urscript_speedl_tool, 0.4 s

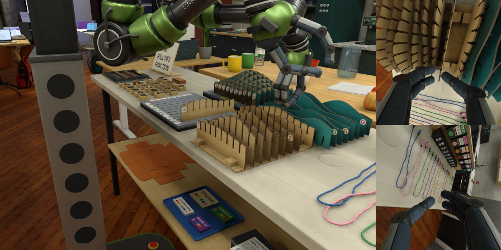R 245 95 551, 74 59 -32, 54 -81 -23, 12, tips 0 -15 145, 12 14 147, -12 14 147. L 281 243 800, -13 98 -12, 82 17 54, 11, tips 0 14 145, 12 -14 146, -12 -14 146. Base. Camera 381, 0 36 93, 100 1 0

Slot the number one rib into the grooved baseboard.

speedl(in_tool([0.000, 0.000, 0.000, 0.00, 0.00, 0.00]), a=5) # right
rq_move(230) # right
set_thumb([0.000, 0.000, 0.000]) # right
set_index([0.000, 0.000, 0.000]) # right
set_middle([0.000, 0.000, 0.000]) # right
speedl(in_tool([-0.003, 0.009, 0.046, 0.00, 0.00, 0.05]), a=5) # left
rq_move(232) # left
set_thumb([0.000, 0.000, 0.000]) # left
set_index([0.000, 0.000, 0.000]) # left
set_middle([0.000, 0.000, 0.000]) # left
set_base([0.000, 0.000, 0.000])
